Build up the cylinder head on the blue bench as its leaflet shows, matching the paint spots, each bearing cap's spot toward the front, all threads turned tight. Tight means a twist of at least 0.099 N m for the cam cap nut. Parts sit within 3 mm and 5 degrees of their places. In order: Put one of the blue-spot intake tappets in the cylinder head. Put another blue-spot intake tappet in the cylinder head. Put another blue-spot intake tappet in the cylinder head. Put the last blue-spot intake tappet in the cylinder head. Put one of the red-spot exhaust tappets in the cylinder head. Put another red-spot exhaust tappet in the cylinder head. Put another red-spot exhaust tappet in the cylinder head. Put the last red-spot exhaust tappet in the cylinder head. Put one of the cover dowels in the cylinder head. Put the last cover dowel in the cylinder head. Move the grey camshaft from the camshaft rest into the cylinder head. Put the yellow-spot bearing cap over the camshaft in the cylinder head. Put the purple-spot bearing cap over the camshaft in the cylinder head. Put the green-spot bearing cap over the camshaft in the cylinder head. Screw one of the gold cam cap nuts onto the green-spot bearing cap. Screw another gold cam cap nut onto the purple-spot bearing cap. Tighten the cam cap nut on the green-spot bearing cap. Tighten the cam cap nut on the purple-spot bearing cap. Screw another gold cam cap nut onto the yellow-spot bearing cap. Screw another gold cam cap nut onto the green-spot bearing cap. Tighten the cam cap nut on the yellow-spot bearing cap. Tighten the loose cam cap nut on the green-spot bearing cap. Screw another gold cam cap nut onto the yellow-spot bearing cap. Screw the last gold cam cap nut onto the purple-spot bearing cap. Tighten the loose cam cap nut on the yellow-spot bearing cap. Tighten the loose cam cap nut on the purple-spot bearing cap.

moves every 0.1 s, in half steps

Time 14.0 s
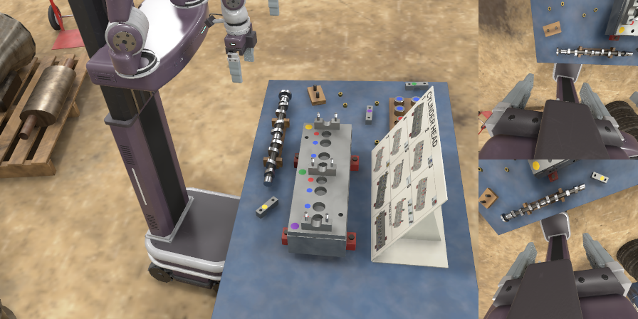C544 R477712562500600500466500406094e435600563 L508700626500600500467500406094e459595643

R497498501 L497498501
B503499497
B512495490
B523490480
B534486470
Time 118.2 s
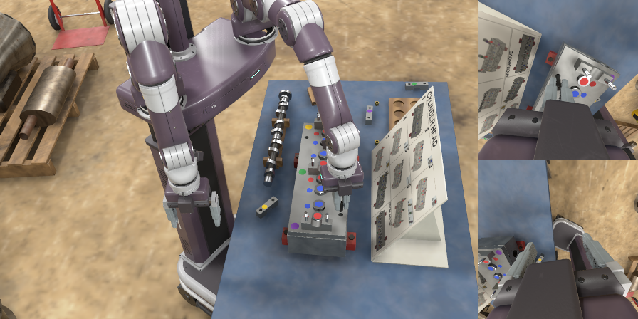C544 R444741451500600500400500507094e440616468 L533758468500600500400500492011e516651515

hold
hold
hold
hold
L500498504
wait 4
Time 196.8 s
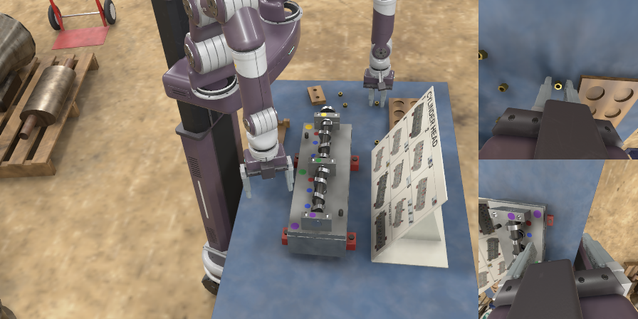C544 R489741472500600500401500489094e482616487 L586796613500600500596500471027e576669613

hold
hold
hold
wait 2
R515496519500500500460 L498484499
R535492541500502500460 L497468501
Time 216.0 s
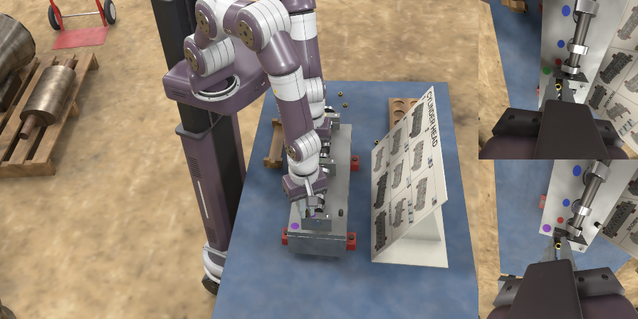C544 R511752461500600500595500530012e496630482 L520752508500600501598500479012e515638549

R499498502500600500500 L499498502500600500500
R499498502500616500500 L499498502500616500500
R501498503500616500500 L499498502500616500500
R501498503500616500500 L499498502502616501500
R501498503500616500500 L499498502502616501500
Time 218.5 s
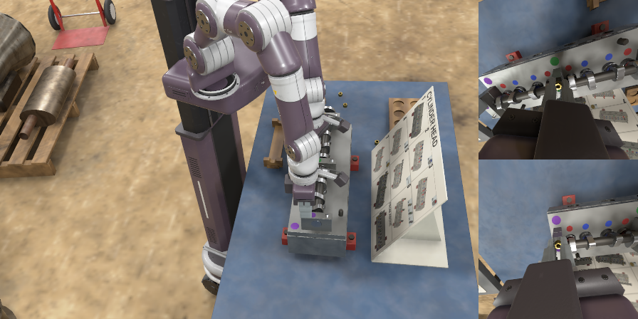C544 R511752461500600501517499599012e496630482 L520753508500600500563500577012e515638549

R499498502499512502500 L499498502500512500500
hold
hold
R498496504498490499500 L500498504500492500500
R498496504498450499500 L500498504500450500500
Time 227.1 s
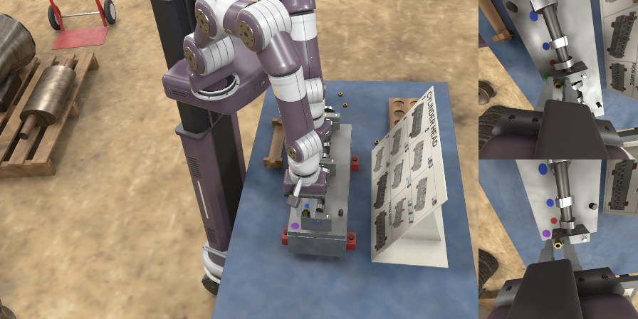C544 R511752461500600500600500492022e496630482 L520752508500600501582500443022e515638549

R498498504500420500484 L499498502498420499484
R500498504500454500500 L498498504498454499500
hold
L501498503500498500500
R499498502500500500500
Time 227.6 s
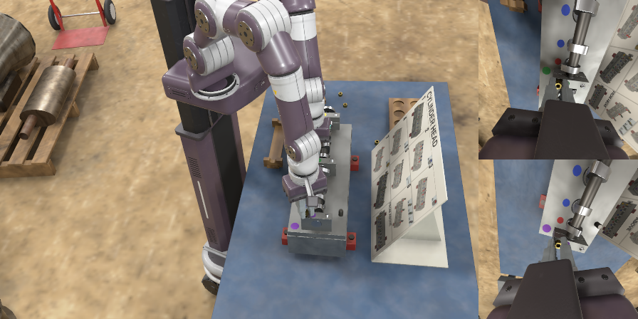C544 R511752461500600500596500530012e496630482 L520752508501600500598500479012e515638549

hold
hold
R499498502500550500500 L501498503500550500500
R499498502500600500500 L501500503500600500500
R499498502500616500500 L501500503500618500500
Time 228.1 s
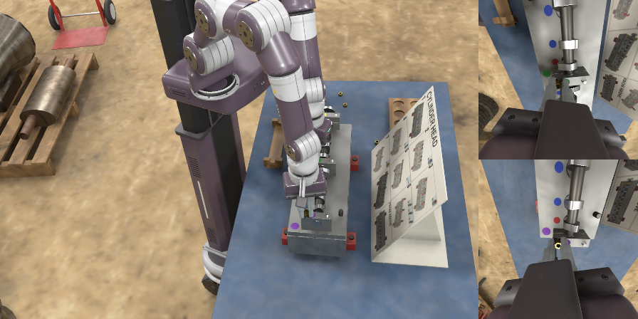C544 R511752461500600500600500493012e496630482 L520752508500600500583500445012e515638549

R499498502500616500500 L501500503502618501500
R501498503500616500500 L501500503503618499500
R501498503500618500500 L501500503501618498500
R501498503500618500500 L501500503500618500500
R502498501500616500500 L501500503502618501500
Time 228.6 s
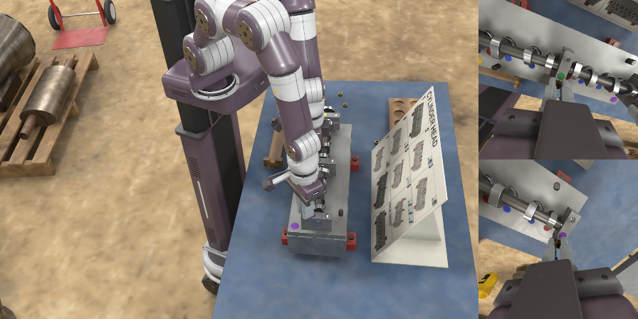C544 R510753461500600500536500407012e496630482 L520753508501600500486500401012e515638549

R502498501500616500500 L501500503502616501500
R502498501501616498500 L501500503500616500500e501504503
R502498501501616498500e501498494 L499500502501618498500e499504506
R502498501500612500500 L499500502501612498500
R502498501500584500500 L499500502500584500500
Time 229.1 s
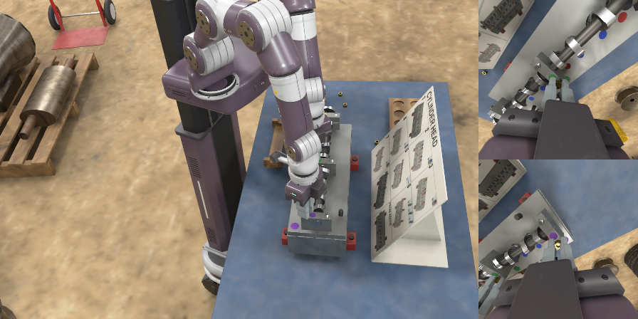C544 R511753461499600500433500425012e497630481 L520753508500600500405500468012e515638549

R500498500498554499500 L499498502500554500500
R500498500498542499500 L499498502501540498500
R500498500499538497500 L499498502501538498500
R500498500499538497500 L499498502500538500500
R500498500500544500500 L499498502500544500500
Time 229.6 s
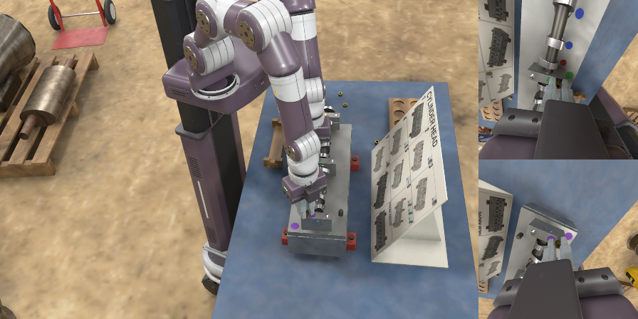C544 R511753461500600500408500461012e496630481 L520753508500600500401500512012e515638549

R500498500500572500500 L499498502500572500500
R500498500498600499500 L499500502500600500500
R500498500498614499500 L499500502500614500500
R500498500498616499500 L499500502501616498500
R500498500500616500500 L499500502501616498500
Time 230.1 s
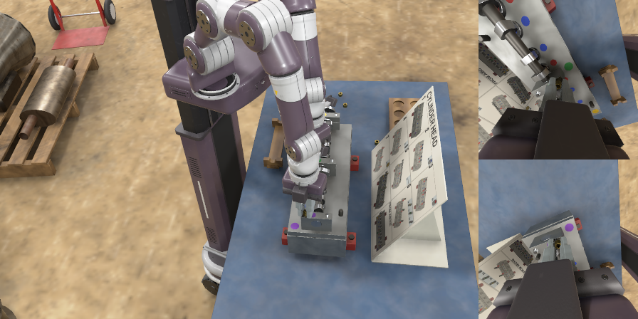C544 R511753461500600500413500550012e496630481 L520753508500600500449500586012e515638549

R500498500500616500500 L499500502500618500500
R500498500498618499500 L499500502500618500500
R500498500498614499500 L499500502500612500500
R500498500498592499500 L499500502500592500500
R500498500498568499500 L499498502500568500500
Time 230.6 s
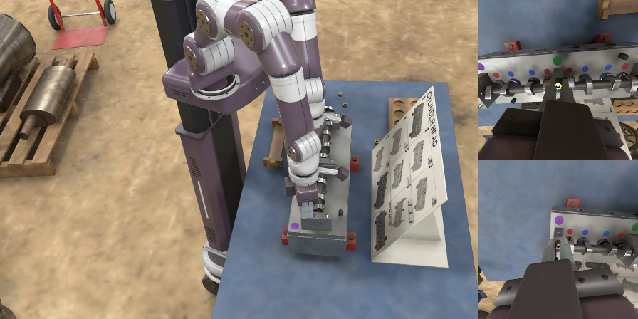C544 R511753461500600501499499600012e496630481 L520753508500600500549500587012e515638549

R499498502500544500500 L499498502500544500500
R499498502500526500510 L499498502500526500510
R499498502500512500500 L499498502500512500500
hold
hold
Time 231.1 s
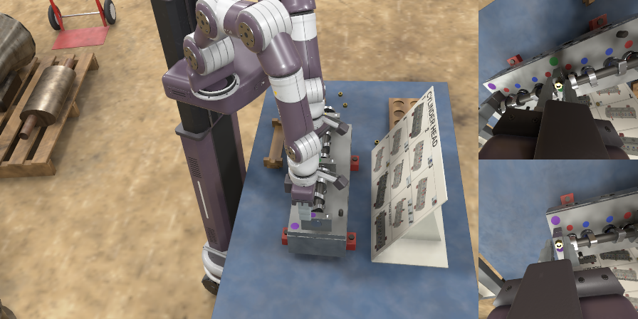C544 R511753461500600501523499597022e496630481 L520753508500600500568500573022e515638549

R498496504497492501500 L500500504500492500500
R498496504497450501500 L500500504500450500500
R500498504500406500500 L500498504500406500500
R499500502500386500500 L499498502498386499500
R499498502500384500500 L499498502498382499500
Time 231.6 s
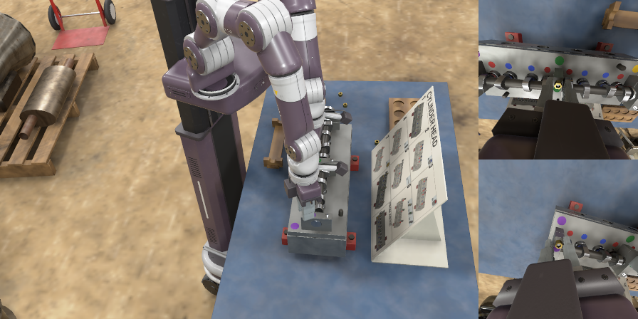C544 R511753461500600500464500593022e496630482 L520753508501600500515500599022e515638549

R499498502500384500500 L498498504500384500500
R501498503500384500500 L498498504500384500500
R500498504500384500500 L501500503498382499500
R498498504500382500500 L501500503498382499500
R499498502500382500500 L498498504499384502500
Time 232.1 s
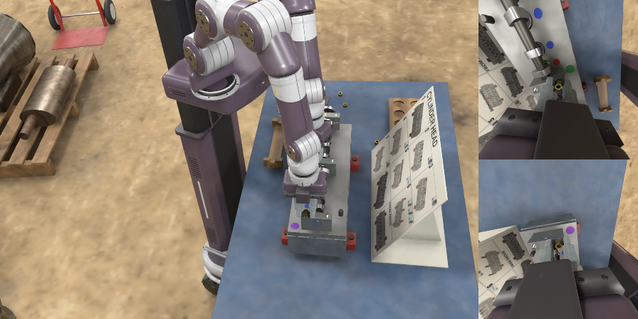C544 R511753461500600500400500508022e496630482 L520753508501600500417501556022e515638549

R499498502499384502500 L498498504499384502500
R498498504499384502500 L501498503498384499500
R500496504500384500500 L501498503498384499500
R500496504500384500500 L498498504500384500500
R499498502500384500500 L498498504500382500500
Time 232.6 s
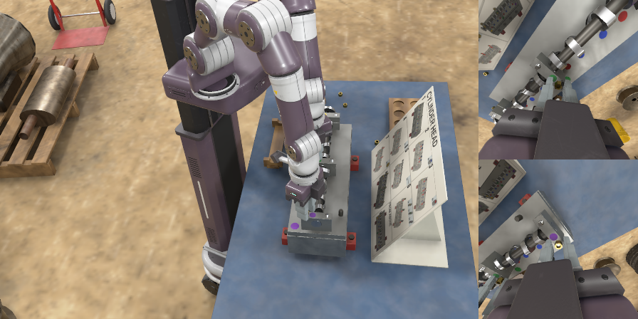C544 R511752461500600500449500414022e496630482 L520753508501600500413501450022e515638549

R499500502500382500500 L499500502498382499500
R499498502498382499500 L499500502497384501500
R498498504498384499500 L498498504497384501500
R498498504499384502500 L500498504498384499500
R498498504499384502500 L499498502500384500500
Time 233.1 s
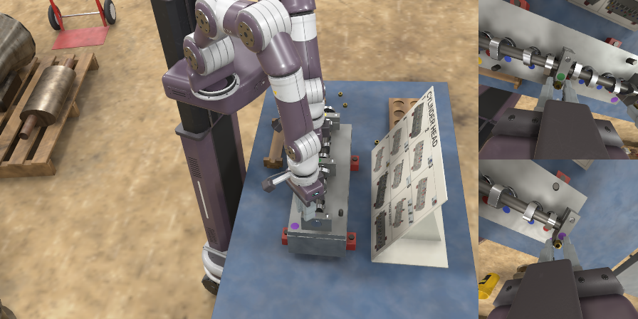C544 R511753461500600500556500417022e496630482 L520753508501600500507500400022e515638549

R501498503500384500500 L499498502499384502500
R501498503500382500500 L501498503498384499500
R499498502500386500500 L501498503498386499500
R498498504498400499500 L498498504498400499500
R498498504498420499484 L498500504498420499484
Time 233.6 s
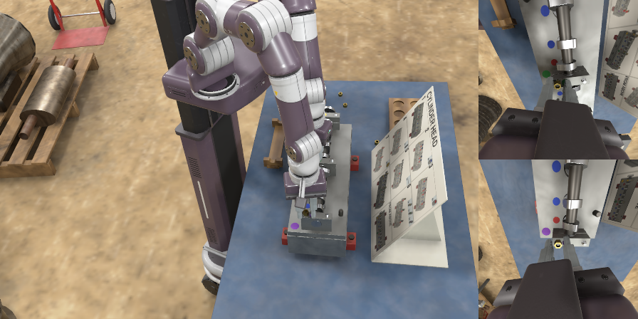C544 R511753461500600500600500509022e496630482 L520753508500600500591500458022e515638549

R498496504500454500500 L499498502500454500500
hold
hold
hold
L499498502498500499500
hold
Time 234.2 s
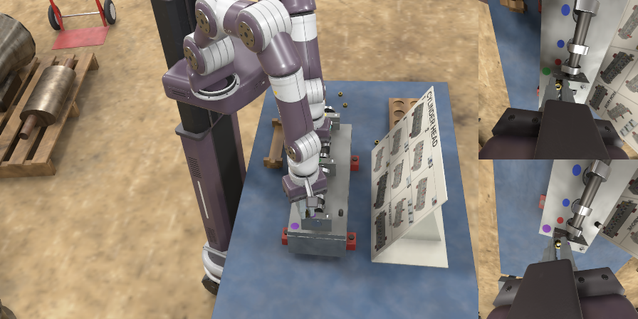C544 R511753461500600500596500529012e496630482 L520753508500600500598500478012e515639549

hold
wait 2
R499498502500550500500 L499498502500550500500
R499498502500598500500 L499498502500600500500
R499498502500614500500 L499498502500614500500
R501498503500616500500 L499498502500614500500
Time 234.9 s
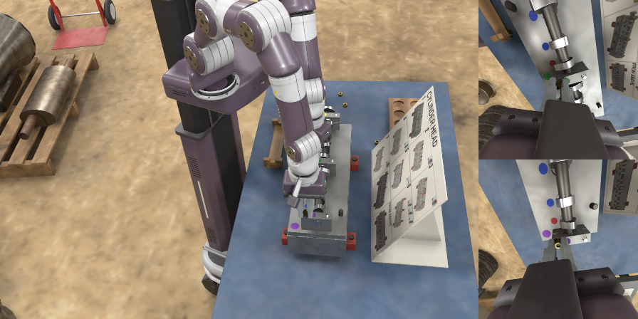C544 R511753461500600500596500470012e496630482 L520753508500600500568500427012e515638549

R501498503500616500500 L499498502500616500500
R501498503500616500500 L499498502500616500500
R501498503500616500500 L499498502502616501500
R502498501500616500500 L499498502503616499500
R502498501500616500500 L499498502500616500500
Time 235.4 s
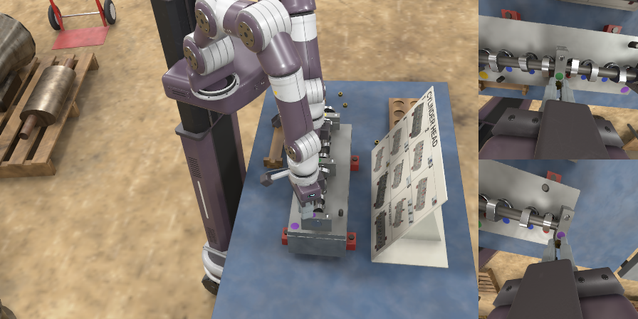C544 R510753461499600500515500401012e496630482 L520753508500600500465500406012e515639549

R502498501498616499500 L499498502500614500500
R502498501498616499500 L499498502500614500500
R502498501499616497500 L499498502503616499500
R502498501499616497500 L499498502503616499500
R501498498501616498500 L499498502500616500500
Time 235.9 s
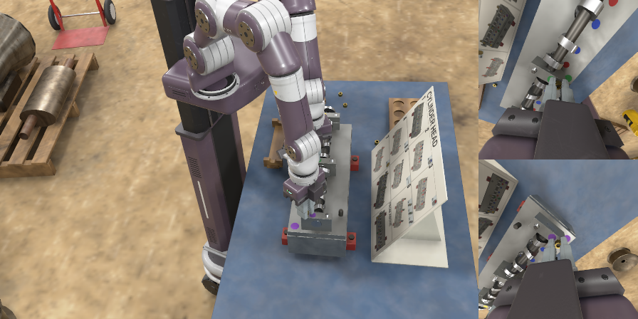C544 R511753461500600500418500443012e496630482 L520753508500600500401500490012e515639548

R501498498500616500500 L499498502500616500500
R501498498498616499500 L499498502500616500500
R501498498498616499500 L499498502500616500500
R500498500498612499500 L499498502500612500500
R500498500498598499500 L499498502501598498500
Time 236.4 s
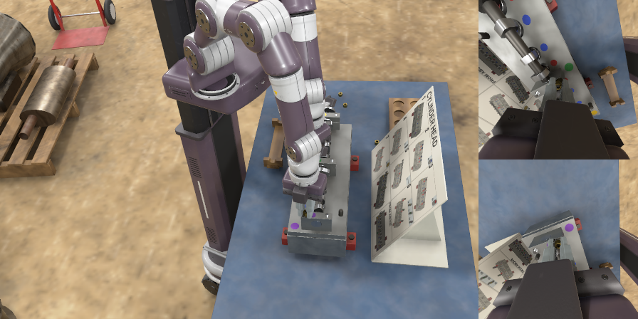C544 R511753461500600501412499548012e496630482 L520753508500600500446500584012e515638548

R500498500498582499500 L499498502501582498500
R498498499498562499500 L499498502500562500500
R498498499498544499500 L499498502500544500500
R498498499500526500500 L499498502500524500500
hold
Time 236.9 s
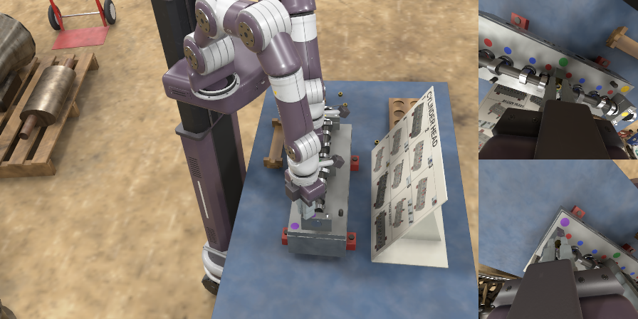C544 R511753461500600501448499585012e496630482 L520753508500600500496500600012e515638548

hold
L499498502500526500500
L499498502500550500500e502504505
Re505496498 L499498502500546500500
L499498502500534500500
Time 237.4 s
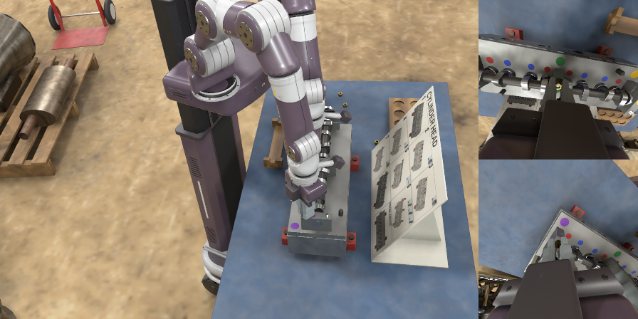C544 R511753461500600501449499586012e496631482 L520753508500600500522500598012e515639549

L499498502500520500500
hold
hold
R499498502500500500500 L499498502500502500500
hold
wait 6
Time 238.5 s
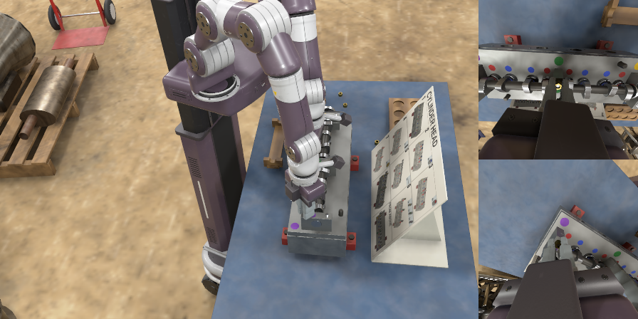C544 R511753461500600501448499586012e496630482 L520753508500600500530500595012e515639549

R499498502500500500510 L499498502500502500510
hold
hold
hold
hold
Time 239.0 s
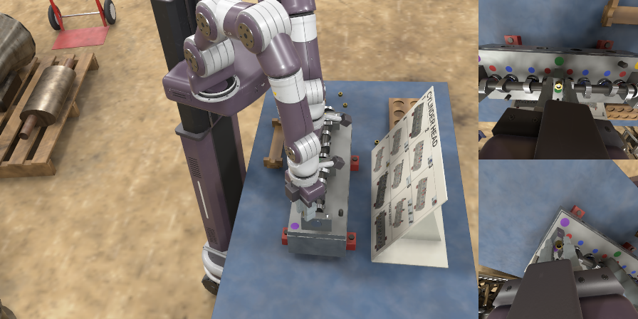C544 R511753461500600501448499586022e496630482 L520753508500600500531500595022e515639549

R500488504497500501500 L500490504
R499474502 L500476504
R499468502 L500470504
R499472502 L498472504
R498482504 L498482504
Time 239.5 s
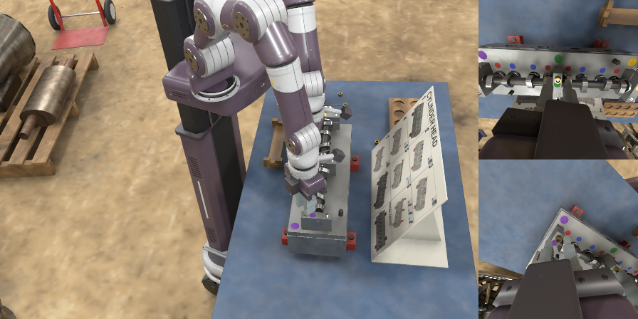C544 R511747461500600500448500586022e495626484 L520747508500600500531500595022e515635551

L499492502
hold
hold
hold
B499500505
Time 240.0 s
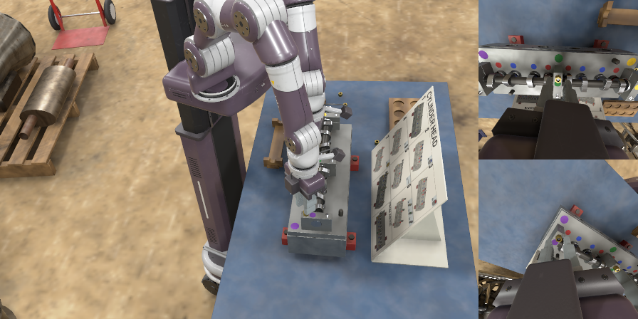C544 R511747461500600500448500586022e494626484 L520747508500600500531500595022e515634551

B498500518
B496499535
B493498549
B492498559
R498496504 B492498564
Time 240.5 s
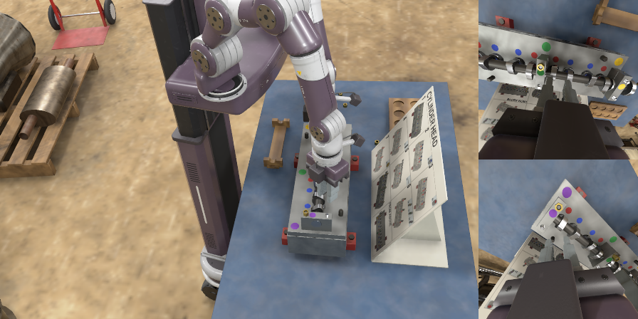C544 R527747470500600500435500576022e505626490 L528747518500600500515500599022e516634559

B492498564
B492499558
B494499546
B496499531
B498499514
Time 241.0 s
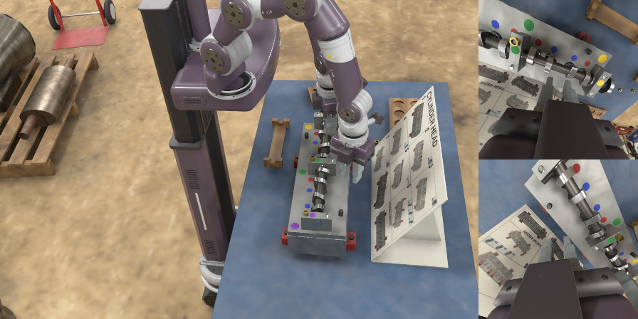C544 R542747483500600500423500563022e518626499 L535747530500600500497500600022e516634569

hold
hold
hold
hold
R508498527500492500505 L491496529500496500505
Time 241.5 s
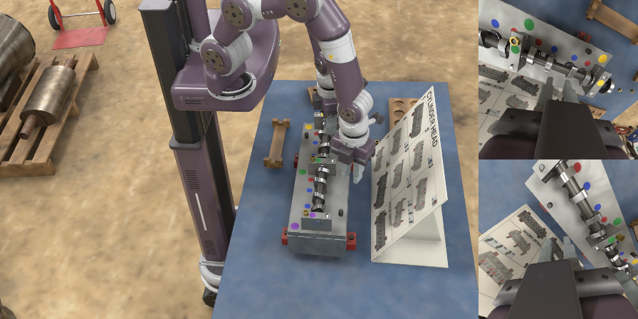C544 R543747483500600500422500563022e519625499 L534747530500600500497500600022e516634569

R518500551500480500500 L483494554500488500500
R525504563500458500500 L480496580500468500500
R527506569498438499500 L478500597500446500500
R526508566498428499500 L481504599500434500500
R524508561501424498500 L486504590500428500500
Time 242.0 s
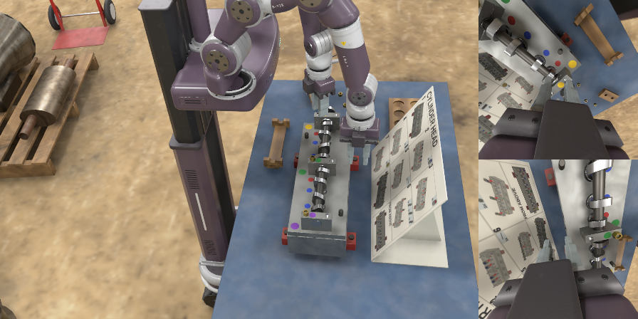C544 R549749500499600499401500517027e525626510 L530747553500600500455500589027e515627578

R523508555503424499500 L491504581500428500500
R521508550502426501500 L495504574502428501500
R519508549500426500500 L498506572502426501500
R518510548501426498500 L502510569502426501500
R518510548501426498500 L504520565500428500500
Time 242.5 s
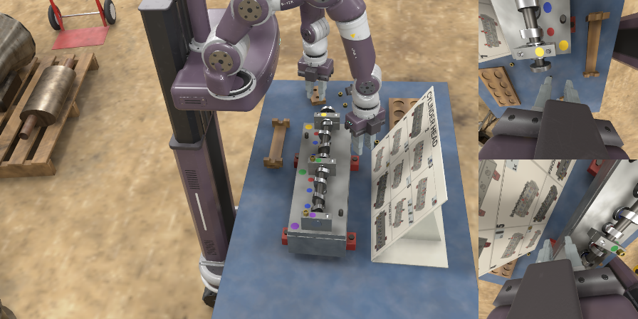C544 R555752513500600499415499448027e530629519 L530750573500600500408500539027e518624587

R519510546500426500500 L505530564500428500500
R518512543500426500500e508508515 L507534563502426501500e544524507
R518512543500426500500e503508511 L510534562502428501500e561526501
R517512545500426500500 L513536561500428500500e568530504
R517512545500426500500 L512538558500428500500e558538519
